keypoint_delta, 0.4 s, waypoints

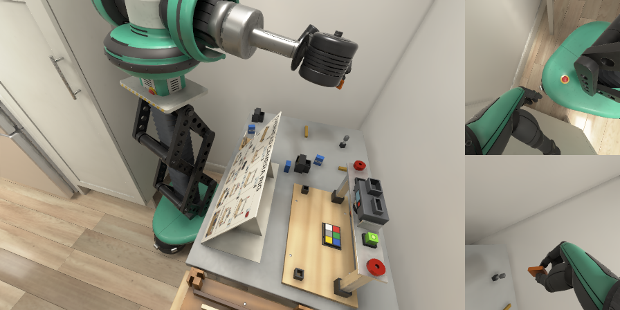R 428 380 779, 39 86 -33, 89 -25 39, 0, tips 15 39 124, 17 57 125, 7 45 63, -10 43 56, -22 42 51. L -384 968 971, -46 76 -46, -65 -64 -41, 96, tips 15 12 123, 21 -106 124, 4 -106 125, -13 -107 122, -28 -104 102. Base. Camera 1484, 2 72 70, 100 -3 0

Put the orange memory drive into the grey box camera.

R556465363465504484477504478t502518493i502483494m500499500r500500500l501500500 L500500500t500500500i500500500m500500500 B500500500
